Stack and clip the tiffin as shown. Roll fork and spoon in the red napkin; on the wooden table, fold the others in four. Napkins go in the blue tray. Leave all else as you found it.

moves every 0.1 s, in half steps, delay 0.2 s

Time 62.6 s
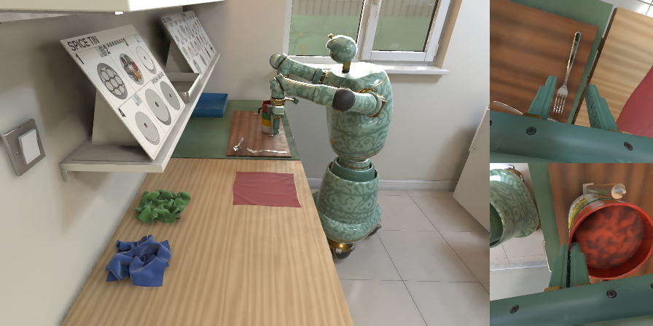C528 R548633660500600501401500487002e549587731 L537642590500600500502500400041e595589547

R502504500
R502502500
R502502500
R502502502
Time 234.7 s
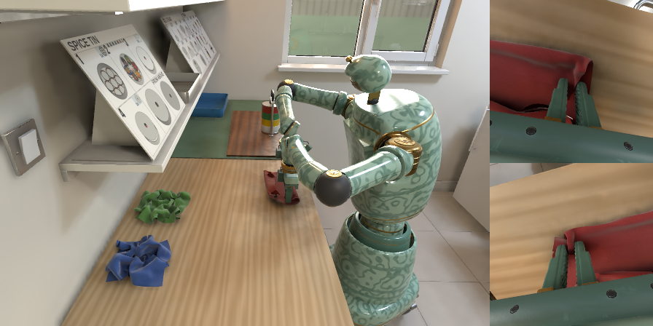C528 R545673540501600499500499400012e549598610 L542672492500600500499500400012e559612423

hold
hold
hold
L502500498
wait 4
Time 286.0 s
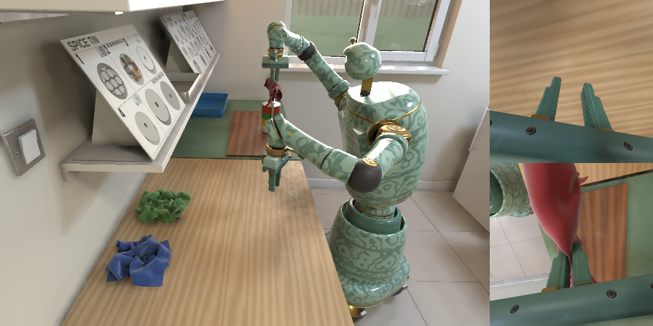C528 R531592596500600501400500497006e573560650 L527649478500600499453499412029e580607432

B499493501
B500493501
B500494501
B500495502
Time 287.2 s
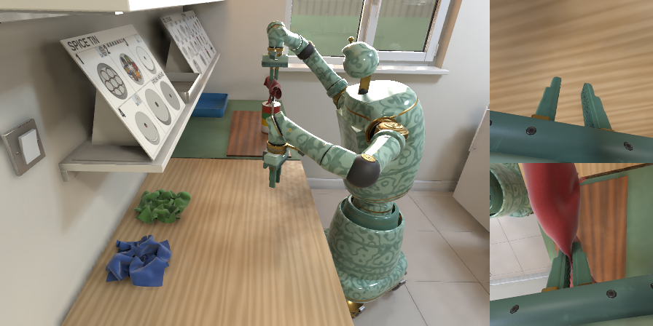C528 R531592601500600501400500497006e573560655 L528649483500600499453499412029e581607437

hold
B500498500
B500497500
B500496501
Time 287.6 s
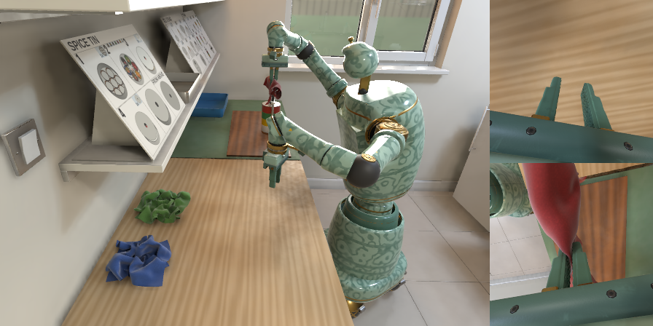C528 R531592601500600501400500497006e573560656 L528649483500600499453499412029e581607437

B500495501
B500495501
B500494501
B499493501
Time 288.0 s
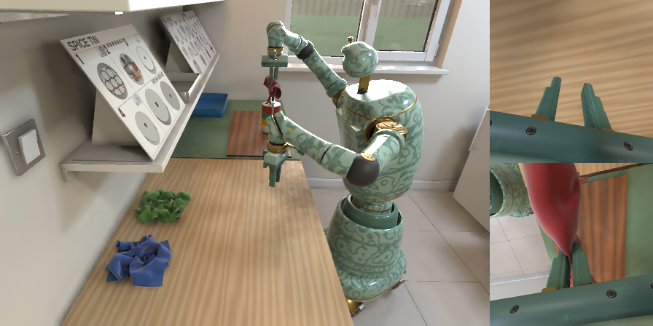C528 R531592603500600501400500496006e572560657 L528649485500600499454499411029e582607439

B499493501
B500493501
B500492502
B499491502
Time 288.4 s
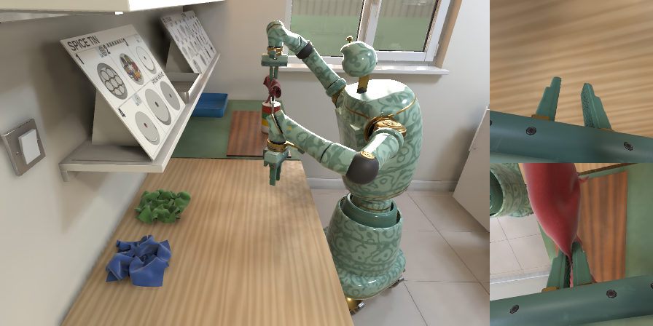C528 R531592606500600501400500496006e572560660 L528649488500600499454499411029e582607442

B499491502
B500490502
B500490502
B499489502
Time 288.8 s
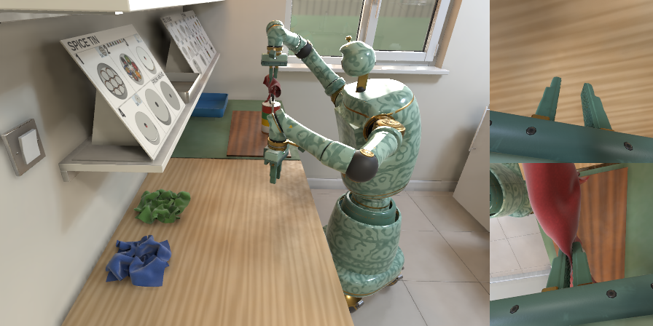C528 R530592609500600501400500495006e572560663 L529649491500600499454499411029e583607445

B499489501
B499489502
B500489502
B500489502
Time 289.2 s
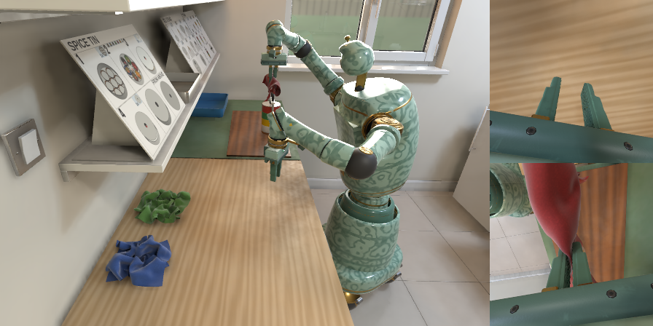C528 R530592613500600501400500495006e571560667 L529649494500600499455499411029e584607450

B499489502
B499489502
B499489502
B499489502
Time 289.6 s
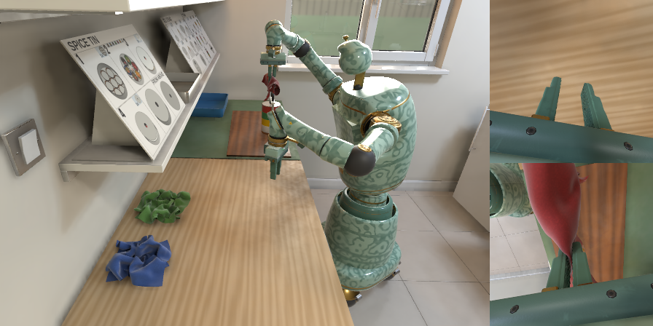C528 R530592617500600501400500494006e571560672 L530648499500600499455499410029e585607454

B500489502
B500489502
B499490502
B499490502
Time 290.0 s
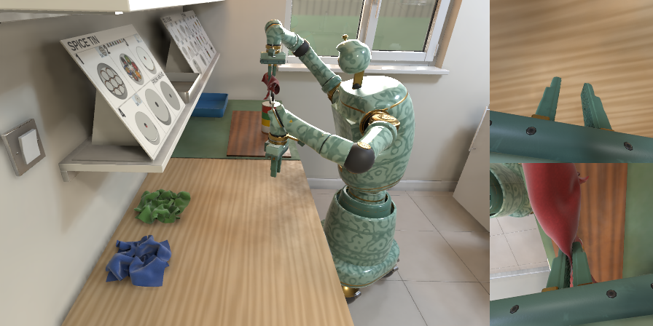C528 R530592621500600501400500494006e570560676 L530649503500600499456499410029e585607458

B500490502
B500491501
B499491501
B499492502
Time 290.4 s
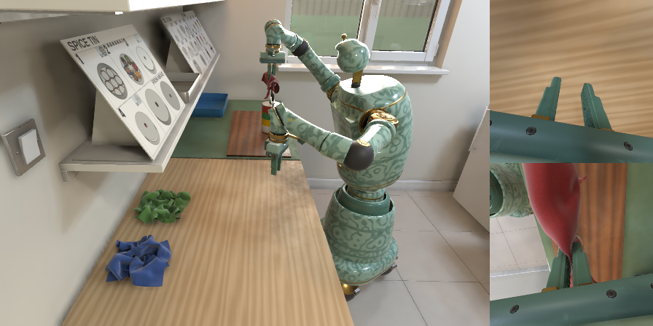C528 R530592624500600501400500493006e570560679 L531649506500600499456499410029e586607462

B500492502
B500493501
B500494501
B499495501
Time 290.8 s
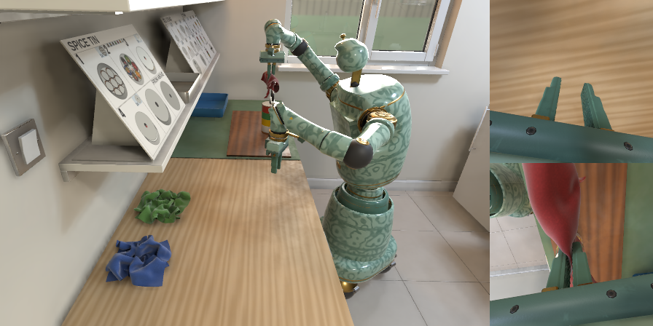C528 R529592627500600501400500493006e569560682 L531649508500600499457499410029e586607465

R504498498 B499495501
B500495501
B500496500
B500497500
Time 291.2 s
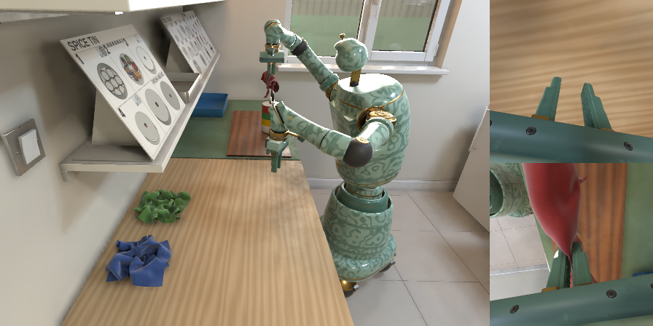C528 R529592629500600501400500493006e569560684 L531649511500600499457499410029e587607467

hold
hold
B500499500
hold
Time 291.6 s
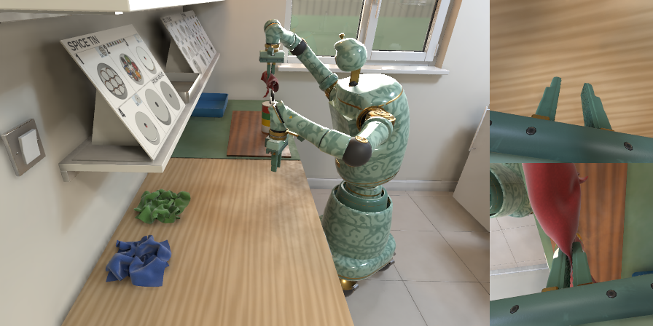C528 R529592629500600501400500493006e569560685 L531649511500600499457499410029e587607468

B500499501
B500498501
B500497501
B499497500
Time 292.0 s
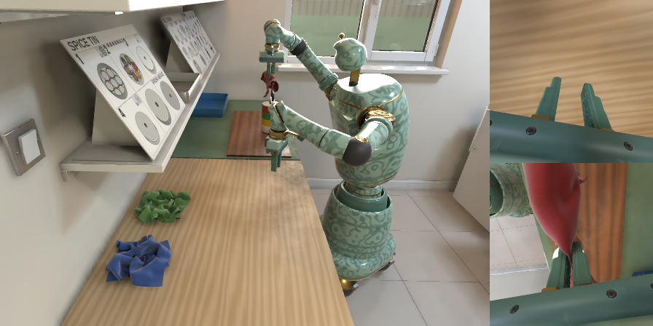C528 R529592629500600501400500492006e569560686 L531649511500600499457499410029e587607468

B499496500
B500495501
B500494501
B500494501
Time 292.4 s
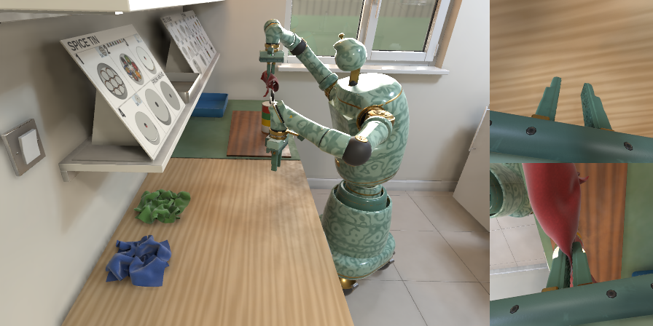C528 R529592631500600501400500492006e569560687 L532649513500600499457499410029e587607470

B500493501
B499492502
B499492502
B500492501
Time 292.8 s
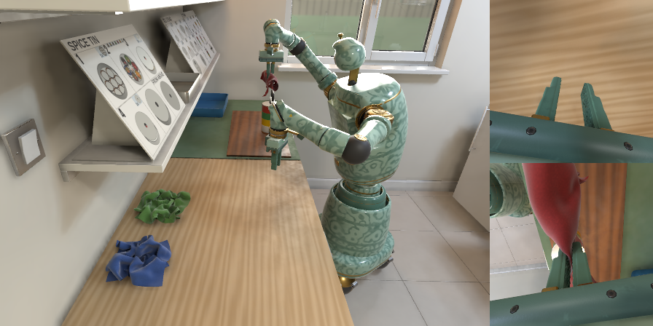C528 R529592633500600501400500492006e568560690 L532649515500600499458499409029e588607472

B500491501
B499490502
B499490502
B499490502
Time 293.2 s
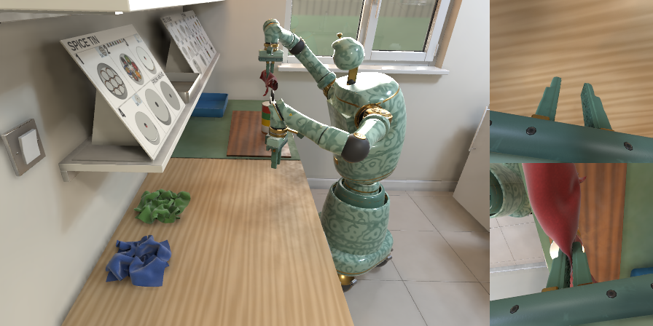C528 R529592637500600501400500491006e568560693 L532649519500600499458499409029e588607476

B500490502
B500489502
B499489502
B499489502
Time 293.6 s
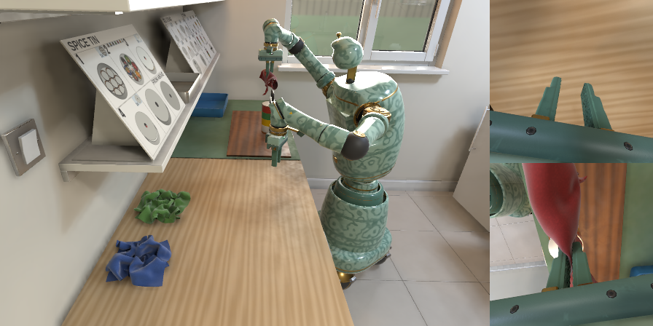C528 R528592641500600501400500491006e567560697 L532649523500600499459499409029e588607480

B499489502
B500489502
B500489502
B499488502
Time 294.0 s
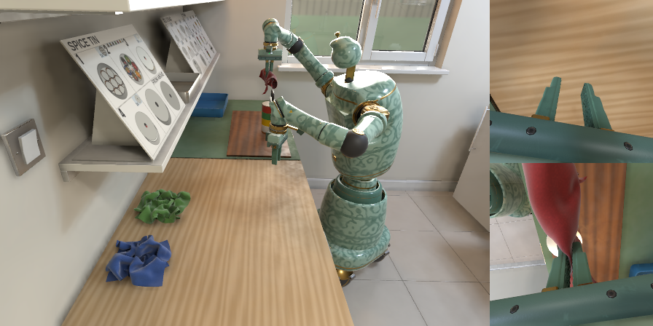C528 R528592645500600501400500490006e566560701 L533649527500600499459499409029e589607484

B499489502
B499489502
B500490502
B500490502
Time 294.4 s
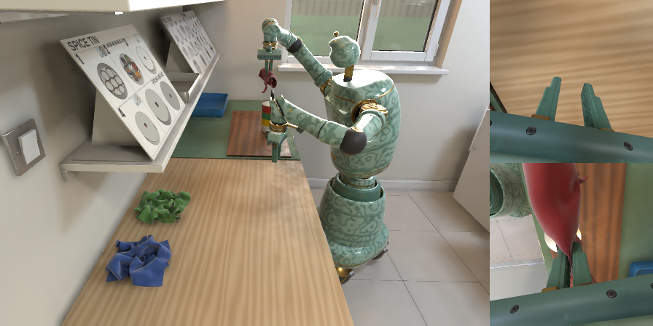C528 R528592648500600501401500490006e566560705 L533649530500600499460499408029e590607488

B499490502
B499490502
B500491501
B500492501
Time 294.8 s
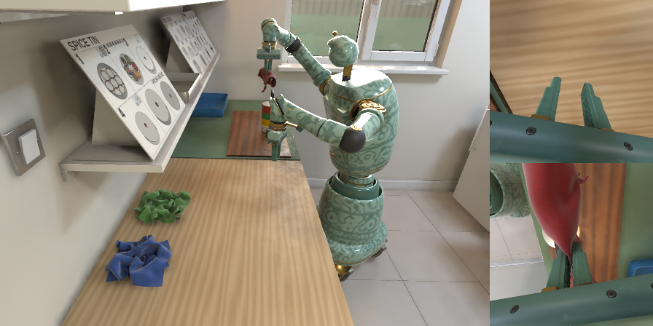C528 R527592652500600501401500489006e565560709 L533649534500600499460499408029e590607492

B499492501
B499493502
B500493501
B500494501
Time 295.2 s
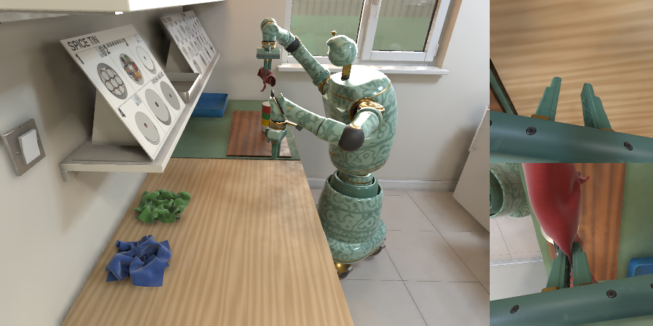C528 R527592655500600501401500489006e564560712 L534648537500600499461499408029e591607495

B500495501
B499495501
B499496501
B500497501
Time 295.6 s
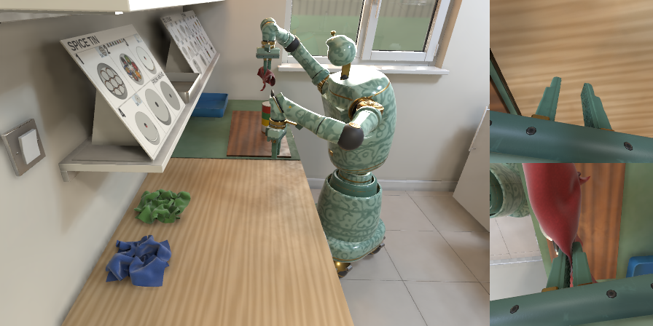C528 R527592657500600501401500488006e564560714 L534649539500600499461499408029e591607498

B500497500
hold
hold
hold
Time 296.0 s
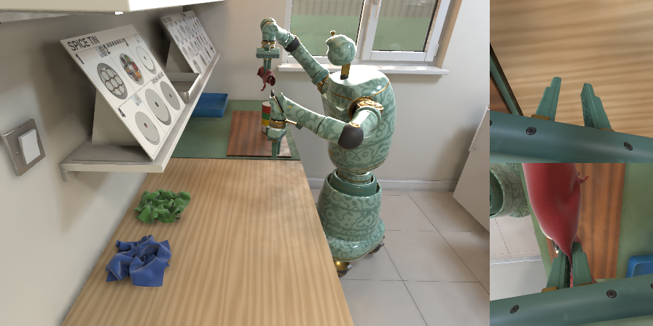C528 R527592658500600501401500488006e564560715 L534649540500600499461499408029e591607499

B500499501
hold
B500498500
B500497500
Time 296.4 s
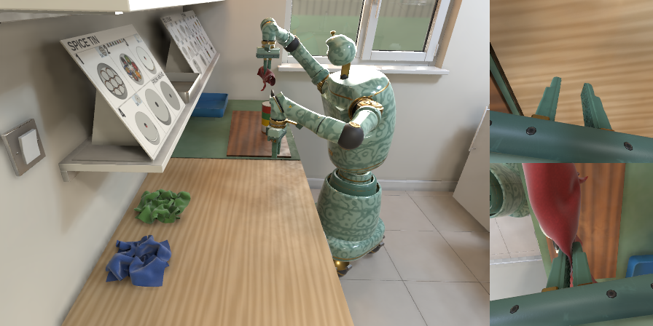C528 R527592658500600501401500488006e564560715 L534649540500600499461499408029e591607499

B500496501
B500495501
B500494501
B500494501
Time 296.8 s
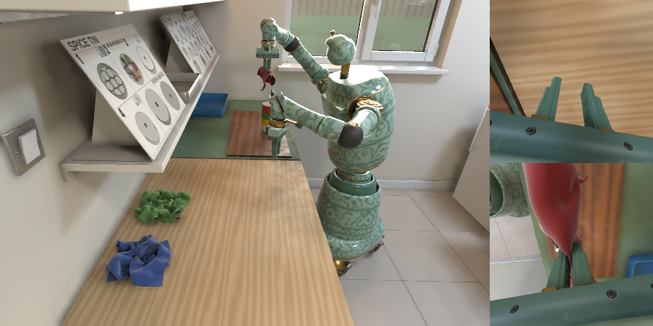C528 R527592659500600501401500488006e563560717 L534649541500600499461499408029e591607500

B499494501
B499493501
B500492501
B500491502
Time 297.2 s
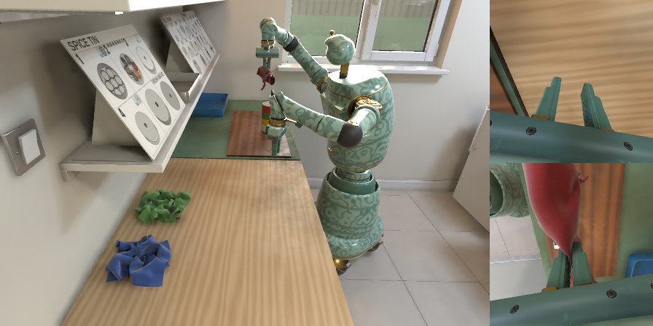C528 R526592661500600501401500488006e563560719 L534649543500600499461499408029e591607503

B499491502
B499491502
B500491502
B500490502
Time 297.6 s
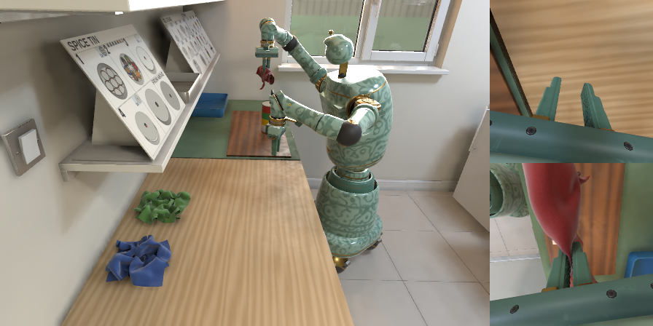C528 R526592665500600501401500487006e562560723 L534649547500600499462499407029e592607506

B499489502
B499489502
B499489502
B499489502
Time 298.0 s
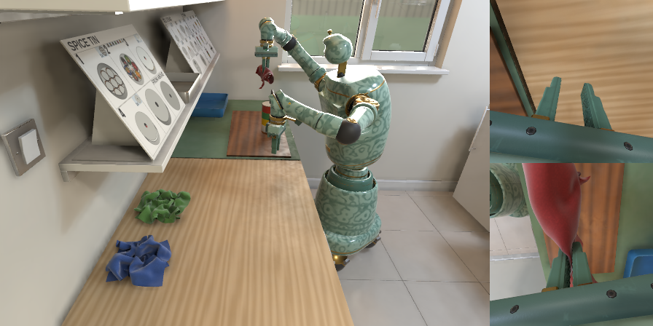C528 R525592668500600501401500487006e561560726 L534649550500600499463499407029e592607510

B500489502
B500489502
B499489502
B499489502
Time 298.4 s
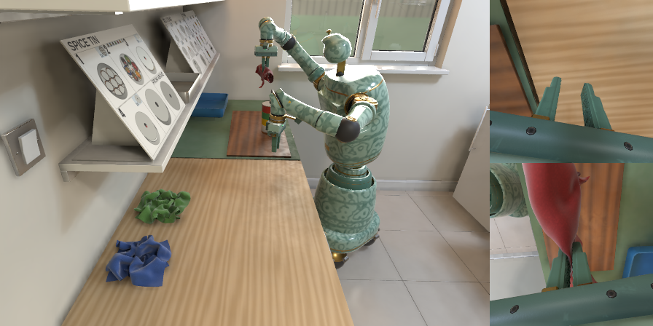C528 R525592672500600501401500486006e561560731 L534649554500600499463499407029e593607515

B499489502
B500489502
B500489501
B499490501
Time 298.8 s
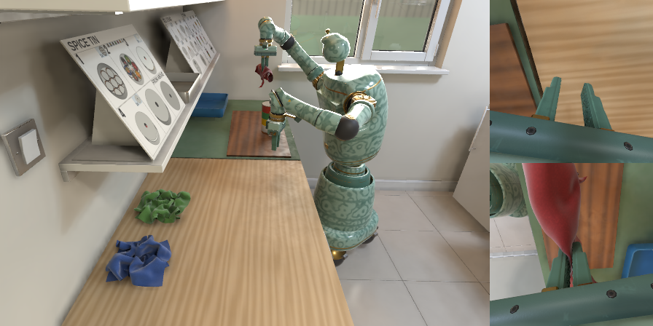C528 R524592676500600501401500485006e560560735 L534649559500600499464499407029e593607519

B499490502
B499491502
B500491502
B500491502
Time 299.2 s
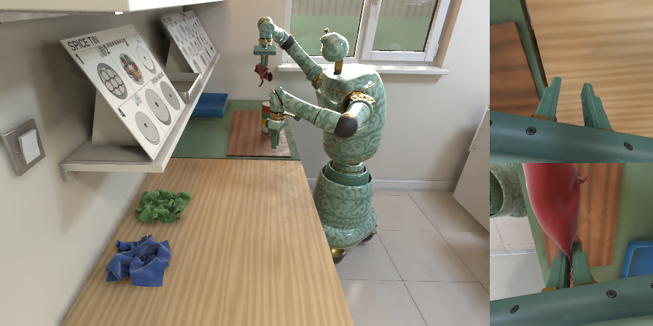C528 R524592680500600501401500485006e559560738 L535649562500600499464499407029e593607523

B500492502
B499492501
B499493501
B500494501
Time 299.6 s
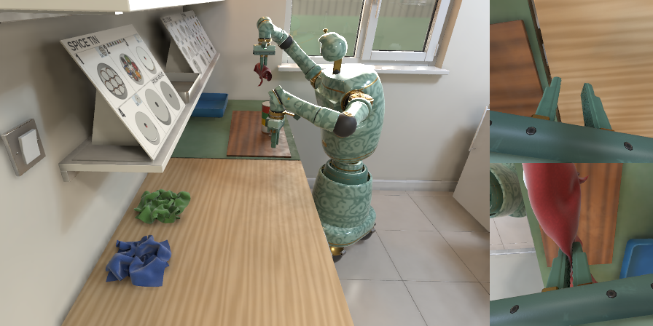C528 R523592683500600501401500484006e558560741 L535649565500600499465499407029e593607526

B500494501
B500495501
B500496501
B500497500
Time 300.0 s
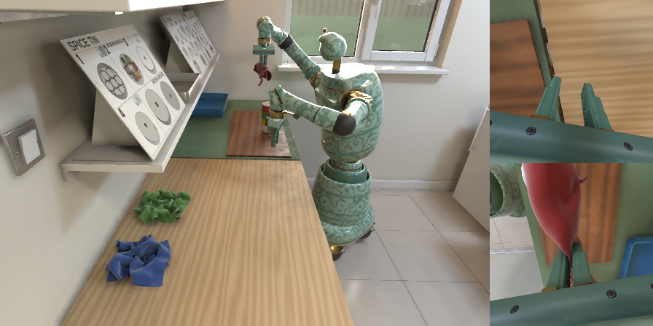C528 R523592684500600501401500484006e558560744 L535649567500600499465499406029e594607528

B499497500
hold
hold
hold
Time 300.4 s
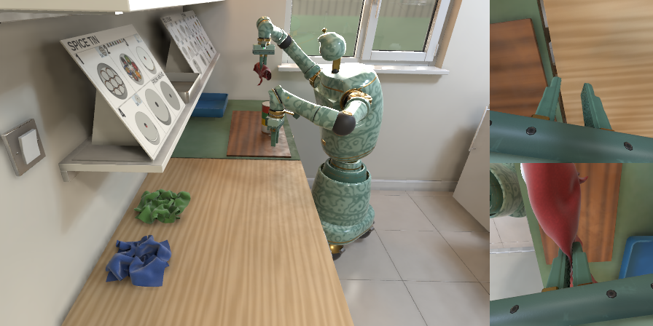C528 R523592686500600501401500484006e558560745 L535648568500600499465499406029e594607529

B500499501
hold
B500498500
B500497500
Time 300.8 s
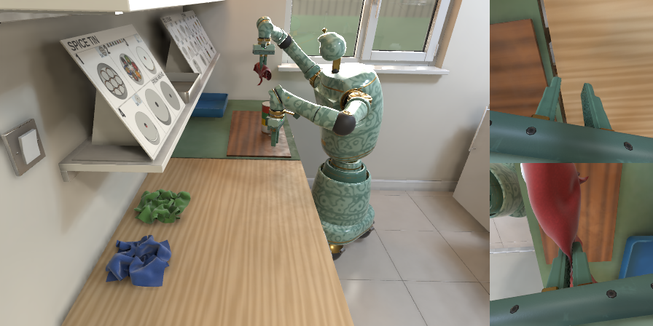C528 R523592686500600501401500484006e557560745 L535649568500600499465499406029e594607530

B500496501
B500496501
B500495501
B500494501
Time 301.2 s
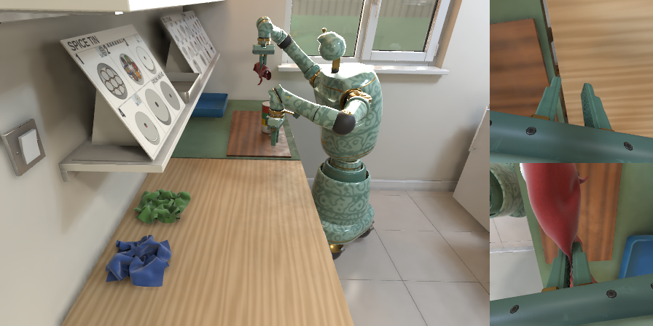C528 R523592687500600501401500484006e557560746 L535649570500600499465499406029e594607531

B499493501
B499493501
B500493501
B500492502
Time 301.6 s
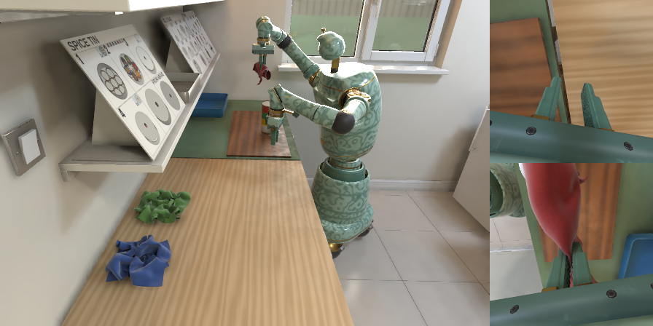C528 R522592689500600501401500484006e557560749 L535649572500600499465499406029e594607534

B499491502
B499490502
B500490501
B500490502
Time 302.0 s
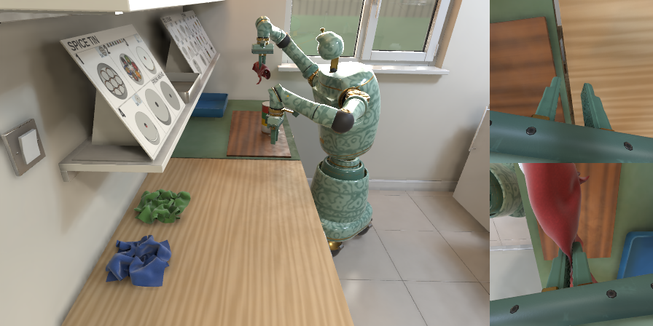C528 R522592693500600501401500483006e556560752 L535648575500600499466499406029e594607537

B499490502
B499490502
B499489502
B500489502
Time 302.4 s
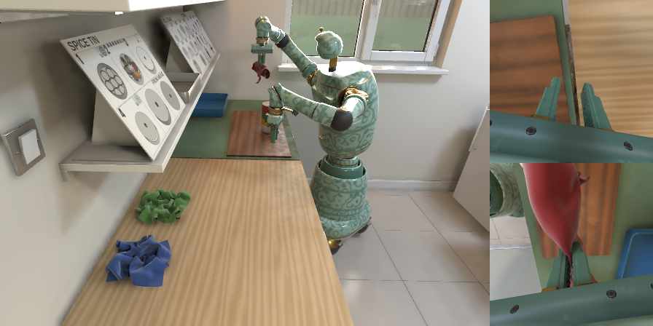C528 R521592696500600501402500482006e555560755 L535649579500600499466499406029e594607541

B500489502
B499489502
B499489502
B499489502
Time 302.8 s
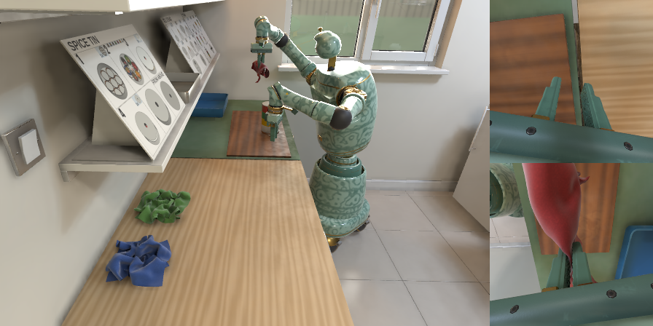C528 R520592700500600501402500482006e554560760 L535649583500600499467499406029e595607545

B499489502
B500489502
B500489502
B499489502
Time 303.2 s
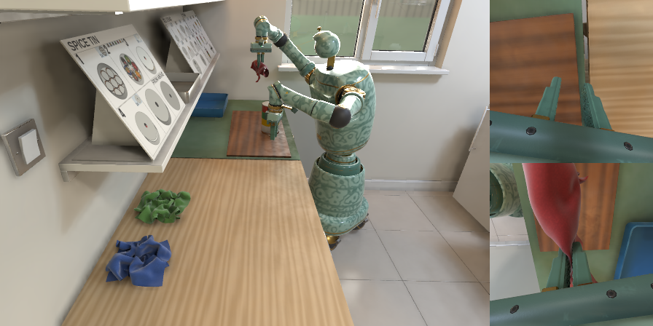C528 R520592704500600501402500481006e553560764 L535649587500600499468499405029e595607549

B499490502
B499490502
B500491501
B500491501
